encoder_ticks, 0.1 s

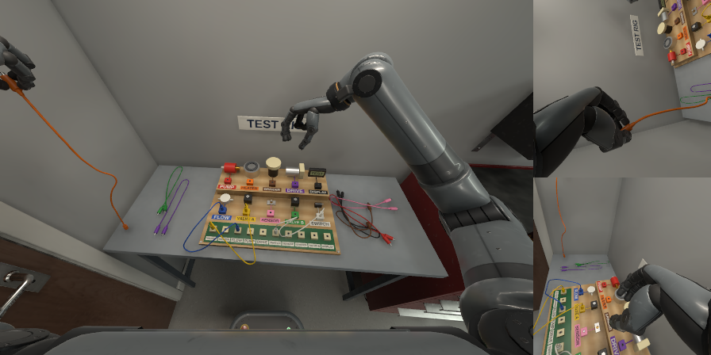R joints 46 48 -20 114 85 -84 19, 540 -80 336, -24 25 -94, 70 72 1, 37, tips 17 20 124, 26 73 125, 6 73 125, -13 41 66. L joints 13 69 41 127 73 -96 -38, 468 458 519, 52 52 -68, -70 72 1, 7, tips 17 -33 123, 24 -57 124, 6 -56 124, -14 -43 56. Torso joints 751. Base. Head 0 49. Camera 128 0 643, 66 0 -75, 0 -100 0
2571,2597,1818,3342,3019,1095,2263,37,17,20,124,26,73,125,6,73,125,-13,41,66,2201,2836,2514,3487,2883,959,1617,7,17,-33,123,24,-57,124,6,-56,124,-14,-43,56,751,0,0,2048,2048,2601

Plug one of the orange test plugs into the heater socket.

2571,2597,1818,3342,3019,1095,2263,36,17,20,124,25,73,125,6,73,124,-13,41,66,2264,2852,2551,3445,2961,963,1546,0,18,-47,119,23,-50,122,6,-48,121,-13,-43,56,751,0,0,2048,2048,2601
